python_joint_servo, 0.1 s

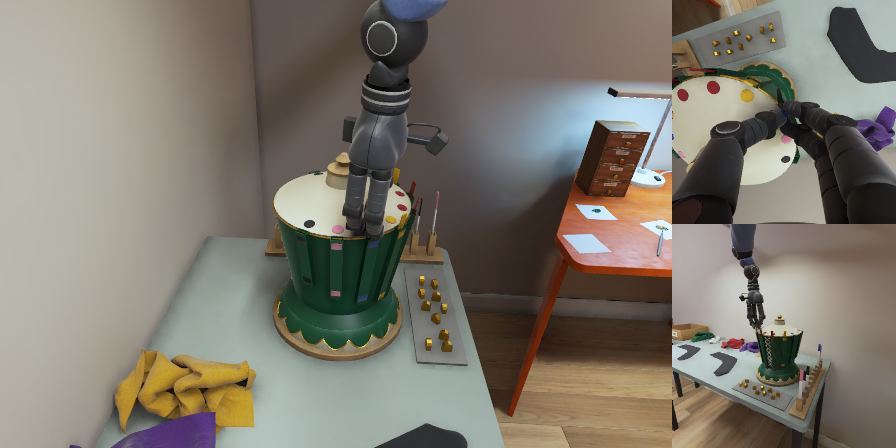R joints 123 5 -116 107 -62 21 82, 670 119 280, 7 -4 -100, -31 95 -6, 0, tips 0 -8 176, 15 8 178, -15 5 177. Torso joints 719. Base. Camera 371 604 619, 51 -69 -52, -79 -61 3
arm.servo_j([2.145, 0.089, -2.029, 1.869, -1.085, 0.366, 1.430])
arm.gripper.move(0.000)
arm.move_thumb(0.000, -0.008, 0.176)
arm.move_index(0.015, 0.008, 0.178)
arm.move_middle(-0.015, 0.005, 0.177)
torso.move(0.719)
base.move(0.000, 0.000, 0.000)

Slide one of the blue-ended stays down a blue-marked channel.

arm.servo_j([2.154, 0.078, -2.034, 1.862, -1.087, 0.384, 1.359])
arm.move_thumb(0.000, -0.011, 0.176)
arm.move_index(0.015, 0.011, 0.178)
arm.move_middle(-0.015, 0.008, 0.177)
